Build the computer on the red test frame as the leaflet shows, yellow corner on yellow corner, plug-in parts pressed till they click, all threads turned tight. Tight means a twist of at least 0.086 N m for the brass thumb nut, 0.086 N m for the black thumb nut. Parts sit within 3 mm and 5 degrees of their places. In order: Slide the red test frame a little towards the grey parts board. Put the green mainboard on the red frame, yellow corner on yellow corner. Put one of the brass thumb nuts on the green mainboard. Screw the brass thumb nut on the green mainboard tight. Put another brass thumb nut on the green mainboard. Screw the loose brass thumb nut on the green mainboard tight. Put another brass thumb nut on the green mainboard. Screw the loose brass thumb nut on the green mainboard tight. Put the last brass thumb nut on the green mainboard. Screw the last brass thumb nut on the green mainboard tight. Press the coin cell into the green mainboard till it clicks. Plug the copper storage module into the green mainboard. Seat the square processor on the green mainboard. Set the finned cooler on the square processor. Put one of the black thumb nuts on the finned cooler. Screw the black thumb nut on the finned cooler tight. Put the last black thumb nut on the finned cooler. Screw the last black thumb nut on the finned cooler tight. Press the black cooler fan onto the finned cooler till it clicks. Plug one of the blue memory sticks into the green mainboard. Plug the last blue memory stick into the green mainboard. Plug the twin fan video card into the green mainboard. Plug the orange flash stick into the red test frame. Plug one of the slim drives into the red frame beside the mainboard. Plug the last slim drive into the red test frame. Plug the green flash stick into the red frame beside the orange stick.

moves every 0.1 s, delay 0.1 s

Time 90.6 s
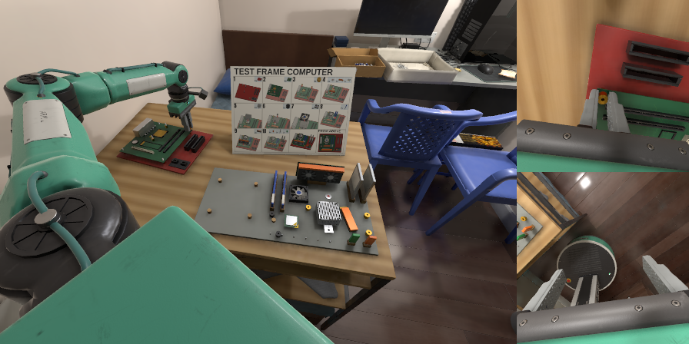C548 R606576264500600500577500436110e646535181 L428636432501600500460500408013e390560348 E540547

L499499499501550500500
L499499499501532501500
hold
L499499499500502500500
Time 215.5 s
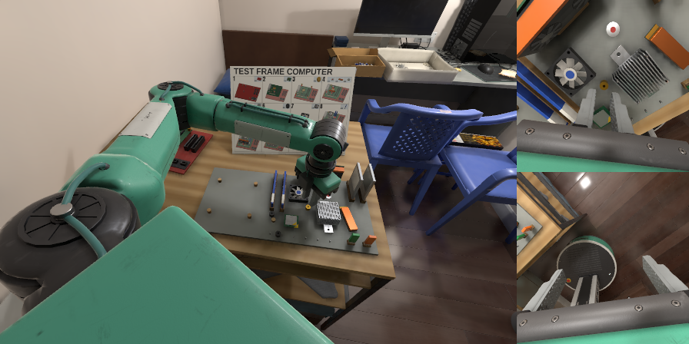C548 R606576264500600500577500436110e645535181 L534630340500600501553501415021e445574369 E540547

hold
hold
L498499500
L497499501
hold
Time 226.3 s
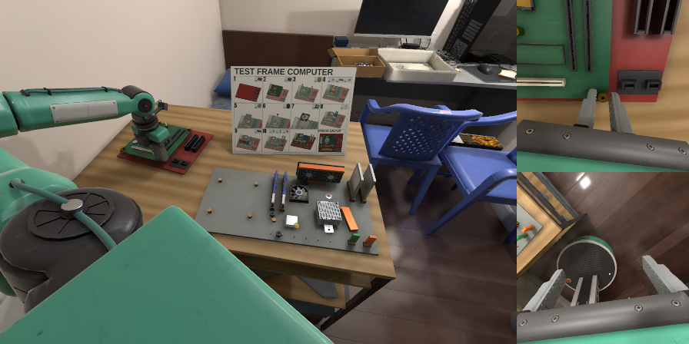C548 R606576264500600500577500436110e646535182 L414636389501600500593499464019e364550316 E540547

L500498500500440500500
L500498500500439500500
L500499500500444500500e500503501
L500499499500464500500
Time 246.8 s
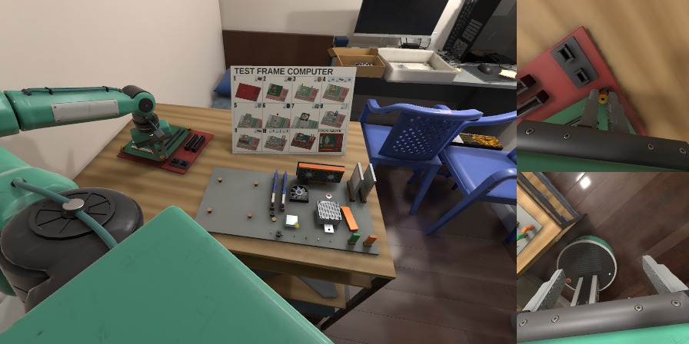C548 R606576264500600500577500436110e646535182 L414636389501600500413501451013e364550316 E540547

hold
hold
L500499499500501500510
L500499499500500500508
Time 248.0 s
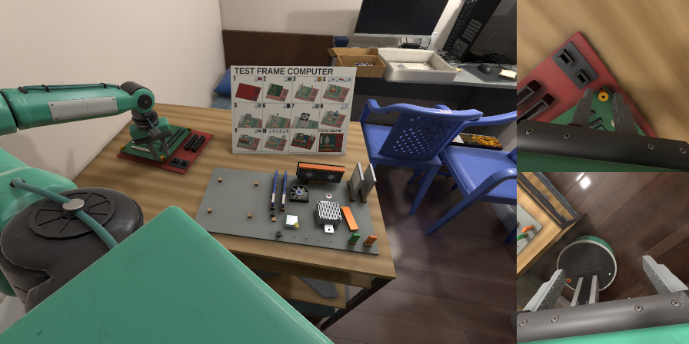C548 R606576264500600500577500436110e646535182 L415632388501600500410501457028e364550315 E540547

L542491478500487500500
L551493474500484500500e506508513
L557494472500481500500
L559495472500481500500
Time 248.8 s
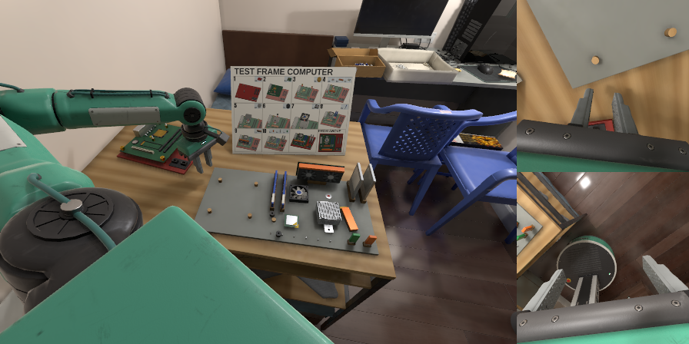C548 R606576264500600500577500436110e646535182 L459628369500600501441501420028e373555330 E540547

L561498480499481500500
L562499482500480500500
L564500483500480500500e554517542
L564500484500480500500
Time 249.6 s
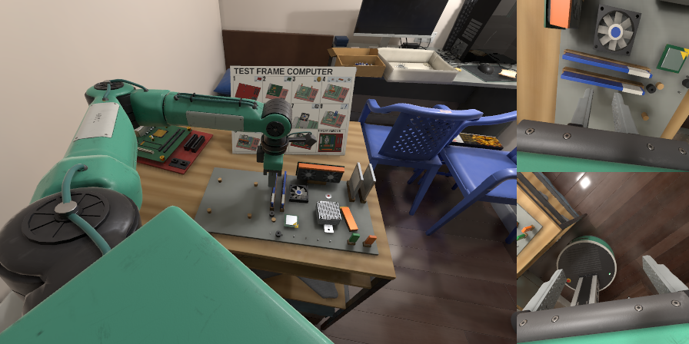C548 R606576264500600500577500436110e646534181 L511628356500600500494500400028e415570362 E540547

L564502493501481499500e566508514
L564502495501481499500
L560504496500482500500
L554506498500484500500
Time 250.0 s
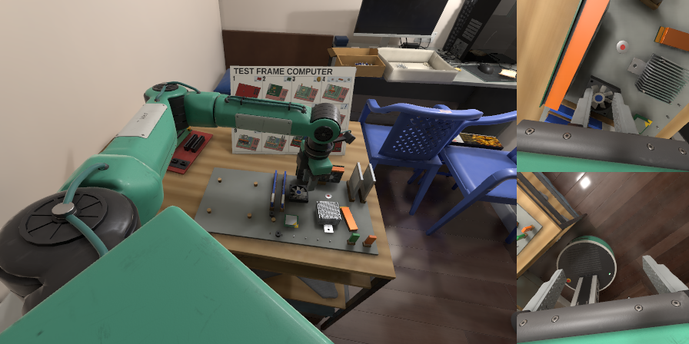C548 R606576264500600500577500436110e645534181 L538629354500600500521500402028e442574369 E540547

L540507499500488499500
L527507500500492499500
L512505500
L503501500501498500500
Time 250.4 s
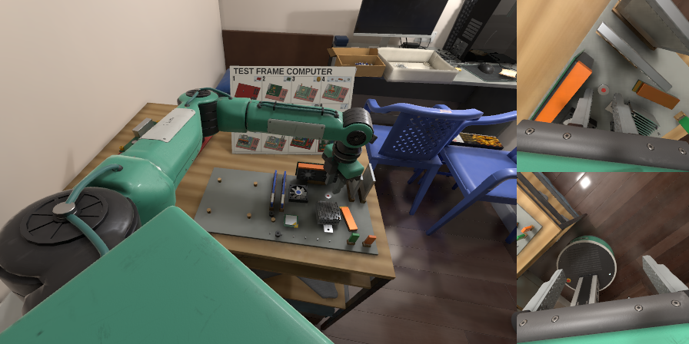C548 R606576264500600500577500436110e645534181 L554632354500600499536499407028e460578368 E540547

hold
hold
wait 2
L498500500
L498500501
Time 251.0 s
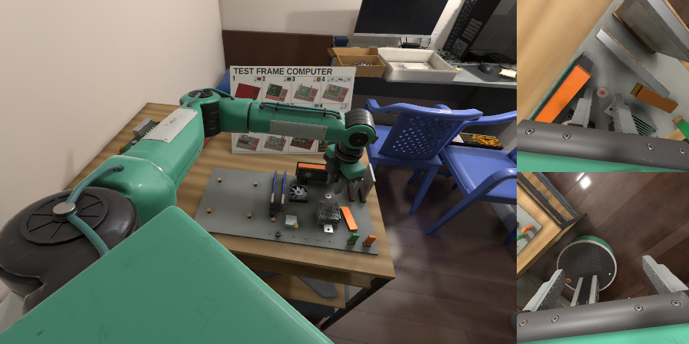C548 R606576264500600500577500436110e645534181 L554633354500600500537500407028e462578368 E540547

hold
hold
hold
L495506496
L492512494500501499500
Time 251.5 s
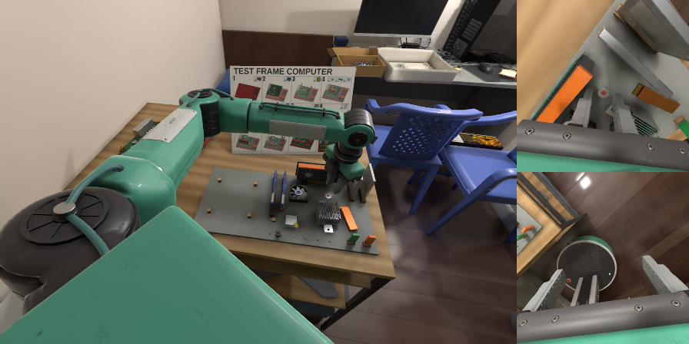C548 R606576264500600500577500436110e645534181 L554633354500600500537500407028e462578368 E540547

L493515495
L497513498
L499511499
L499508499
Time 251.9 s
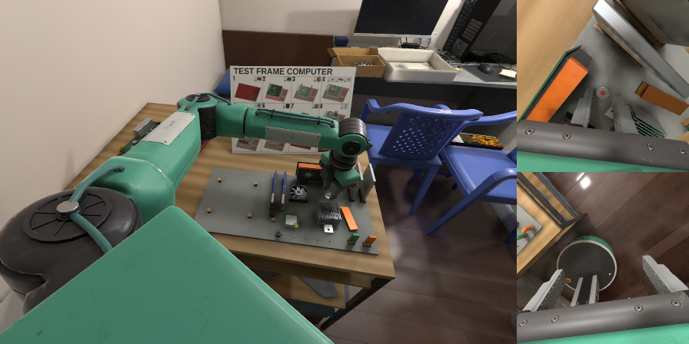C548 R606576264500600500577500436110e645534181 L552639352500600500537500407028e460581367 E540547

L499504500
L499502500
hold
hold
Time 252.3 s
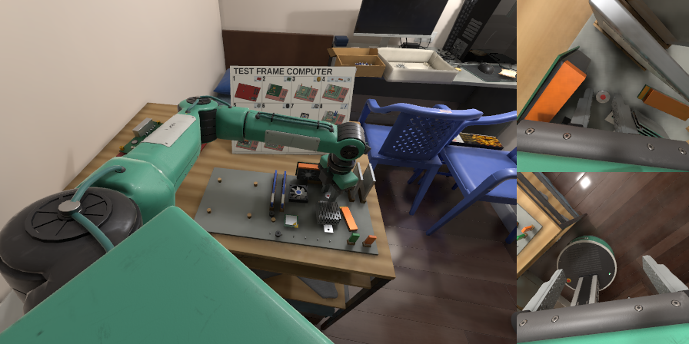C548 R606576264500600500577500436110e645534181 L552641352501600500537500407028e459582367 E540547

hold
L499499499500500500489
hold
hold
hold
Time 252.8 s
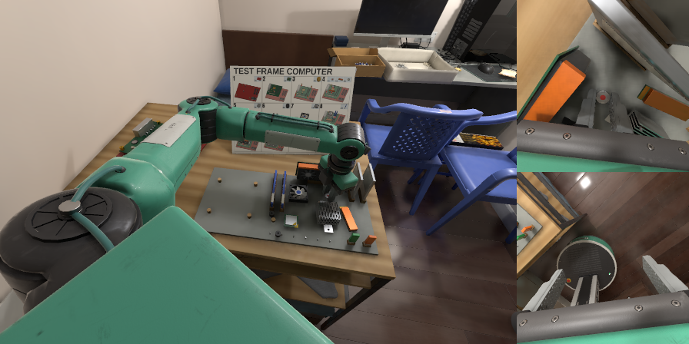C548 R606576264500600500577500436110e645534181 L552641352500600500537500407019e459582367 E540547

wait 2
L498491500
L495482501500499500500e496489503
L481478502500498500500
L466480504500497500500
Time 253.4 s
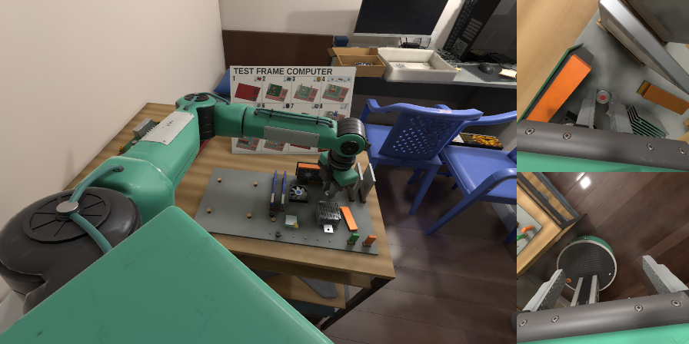C548 R606576264500600500577500436110e645534181 L550637353501600500538500407019e458580368 E540547

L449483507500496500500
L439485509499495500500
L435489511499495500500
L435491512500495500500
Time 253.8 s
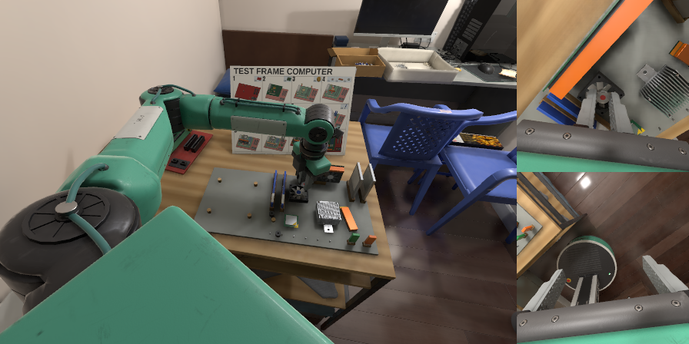C548 R606576264500600500577500436110e645535181 L529630356501600500543500410019e439576368 E540547

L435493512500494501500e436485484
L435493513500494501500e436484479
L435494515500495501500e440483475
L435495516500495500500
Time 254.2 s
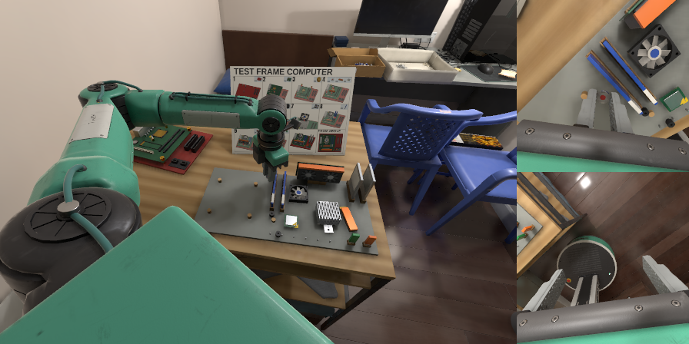C548 R606576264500600500577500436110e646535181 L502628361501600500550500413019e412570361 E540547

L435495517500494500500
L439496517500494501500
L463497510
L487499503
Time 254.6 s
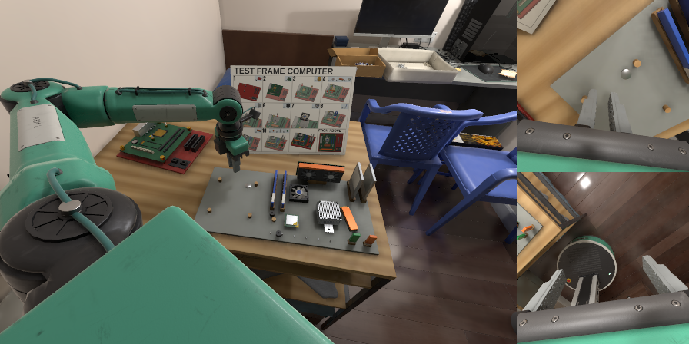C547 R606575264500600500577500436110e646534181 L477626369500600500557500418017e388562347 E540547

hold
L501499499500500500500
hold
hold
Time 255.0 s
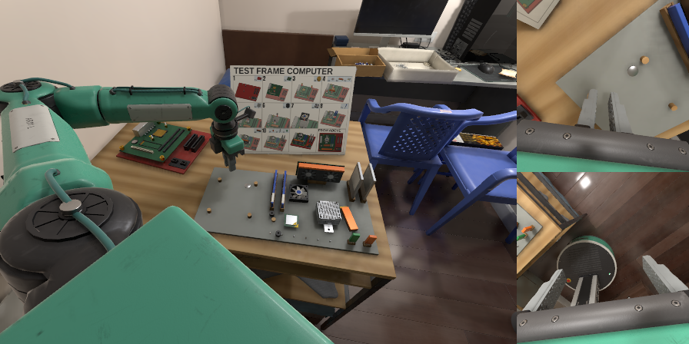C548 R606576264500600500577500436110e646534181 L476626369500600500557500418017e386562345 E540547

L500499499
hold
L502497498500502500511
L508493495500508500500
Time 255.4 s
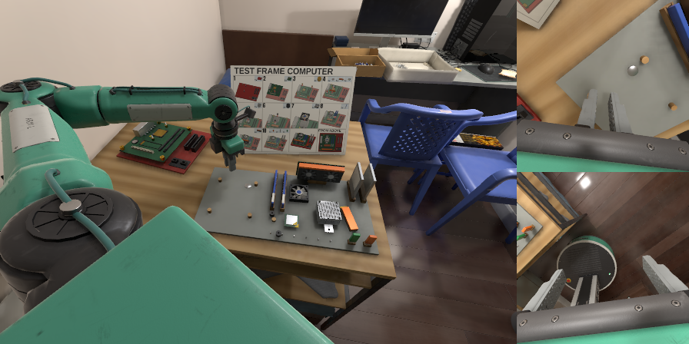C548 R606576264500600500577500436110e646534181 L476625369500600500556500417027e386562345 E540547

L518495492500517500500
L530505487500529500500
L535516486500533500500
L528521488500526500500
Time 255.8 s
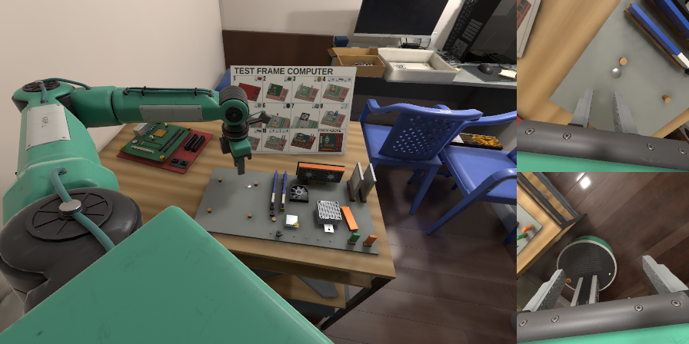C548 R606576264500600500577500436110e646534182 L487627365500600500524500403028e395565352 E540547

L516519492500515500500
L505510496500506500500
hold
hold
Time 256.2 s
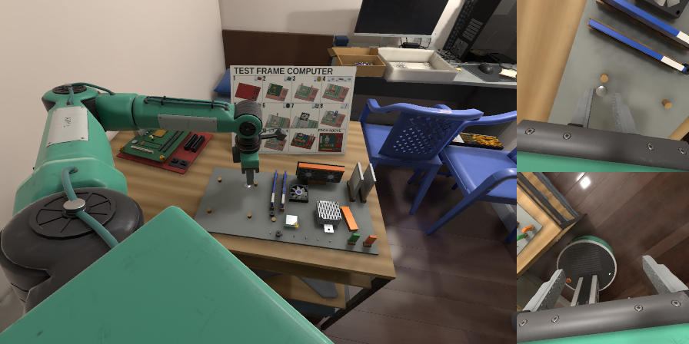C548 R606576264500600500577500436110e646534181 L491633363500600500510500401028e399568354 E540547

hold
hold
L500499499
L501498499
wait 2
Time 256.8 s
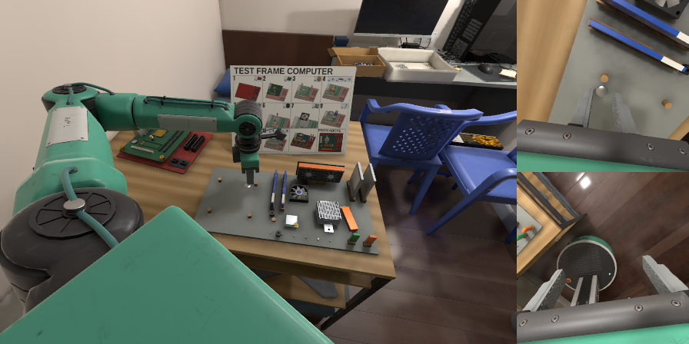C548 R606576264500600500577500436110e646534181 L491632363500600500510500401028e399568354 E540547

hold
L496506498501501500500
L492513498
L493516498
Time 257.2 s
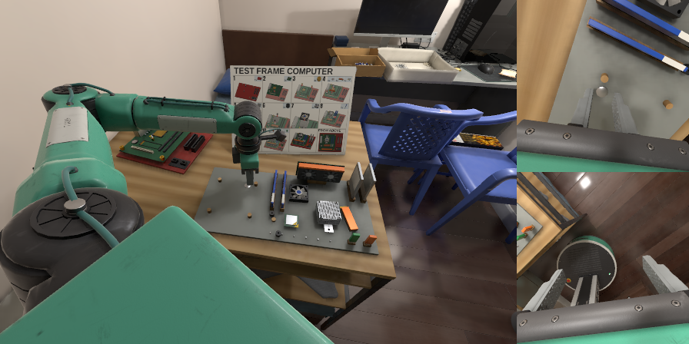C548 R606576264500600500577500436110e646534181 L490634363500600500510500400028e398568354 E540547

L496514499
L499511499
L500508499
L500505499
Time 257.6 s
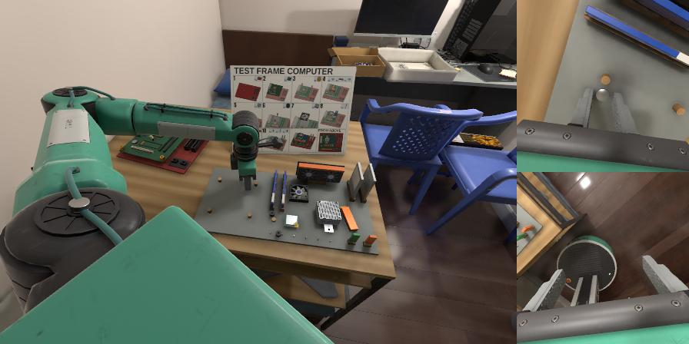C548 R606576264500600500577500436110e646534181 L489640363500600500510500400028e397569353 E540547

L500502499
hold
hold
L499499499500500500489
hold
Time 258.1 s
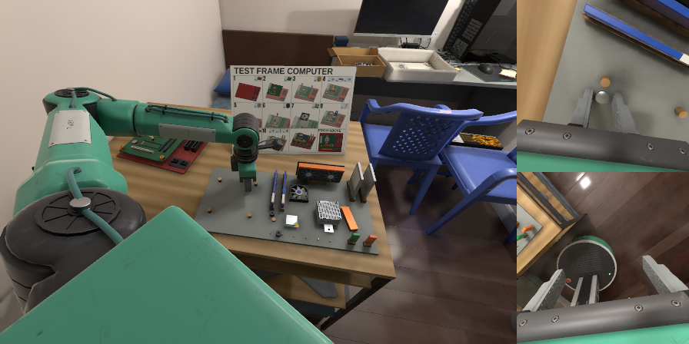C548 R606576264500600500577500436110e646534181 L489641363500600500510500400028e398570353 E540547

hold
hold
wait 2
L499491500
L496482501
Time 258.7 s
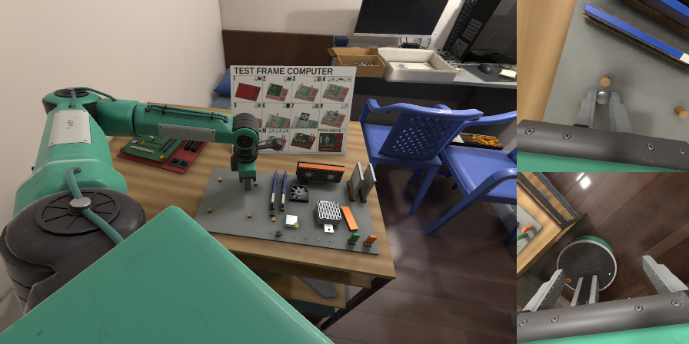C548 R606576264500600500577500436110e646534181 L489641363500600500510500400019e397570353 E540547

L484478503
L469480505
L456486509
L451494511
